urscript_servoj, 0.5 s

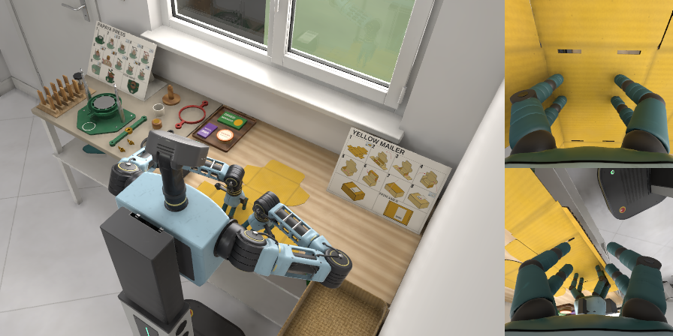R joints 54 56 -74 137 -117 80 106, 330 -107 105, 9 22 -97, -88 48 3, 49, tips 18 -33 131, 19 33 131, -19 33 131, -19 -33 131. L joints 63 25 -90 97 -116 82 73, 413 49 17, 0 0 -100, 100 0 0, 70, tips 19 43 131, 19 -43 131, -19 -43 131, -19 43 131. Torso joints 681. Base. Camera -531 -607 1492, 59 36 -72, 55 -84 3
servoj([0.9378, 0.9729, -1.2994, 2.3872, -2.0411, 1.4002, 1.8566]) # right
rq_move(142) # right
set_thumb([0.018, -0.033, 0.131]) # right
set_index([0.019, 0.033, 0.131]) # right
set_middle([-0.019, 0.033, 0.131]) # right
set_ring([-0.019, -0.033, 0.131]) # right
servoj([1.1034, 0.4439, -1.5674, 1.6920, -2.0159, 1.4300, 1.2813]) # left
rq_move(95) # left
set_thumb([0.019, 0.043, 0.131]) # left
set_index([0.019, -0.043, 0.131]) # left
set_middle([-0.019, -0.043, 0.131]) # left
set_ring([-0.019, 0.043, 0.131]) # left
set_torso([0.681])
set_base([0.000, 0.000, 0.0000])

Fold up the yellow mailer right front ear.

servoj([0.8341, 1.2343, -1.1742, 2.2959, -1.6868, 1.1337, 1.7950]) # right
rq_move(141) # right
set_middle([-0.019, 0.034, 0.131]) # right
servoj([1.0956, 0.4372, -1.5751, 1.6766, -2.0238, 1.4201, 1.2774]) # left
rq_move(96) # left
set_thumb([0.018, 0.044, 0.131]) # left
set_index([0.019, -0.042, 0.131]) # left
set_middle([-0.019, -0.044, 0.132]) # left
set_ring([-0.019, 0.044, 0.132]) # left
set_base([0.000, 0.000, -0.0003])
